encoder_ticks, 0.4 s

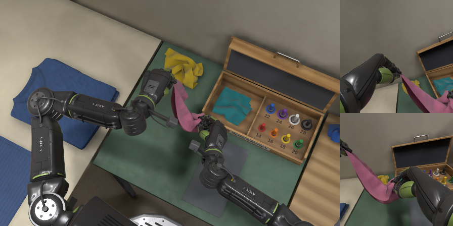R joints 73 40 -83 124 20 -64 127, 501 -9 1063, 29 69 -66, 95 -30 10, 0, tips 18 47 122, 23 60 125, 4 49 125, -12 49 122, -27 52 109. L joints 87 39 -70 122 31 -93 84, 541 111 1190, 50 -10 -86, -86 -18 -48, 0, tips 13 -46 124, 22 -51 126, 7 -53 127, -12 -47 122, -28 -49 110. Torso joints 471. Base. Camera 84 -174 2371, 29 19 -94, 45 -89 -4
2874,2507,1108,3464,2280,1317,3490,0,18,47,122,23,60,125,4,49,125,-12,49,122,-27,52,109,3036,2488,1247,3436,2398,994,3009,0,13,-46,124,22,-51,126,7,-53,127,-12,-47,122,-28,-49,110,471,0,0,2048

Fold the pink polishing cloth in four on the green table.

2866,2510,1112,3469,2275,1312,3503,25,15,24,124,21,68,125,4,67,124,-12,65,122,-28,66,109,3036,2488,1247,3436,2398,993,3008,0,20,-81,105,19,-29,115,5,-38,120,-12,-47,122,-28,-49,110,471,0,0,2048
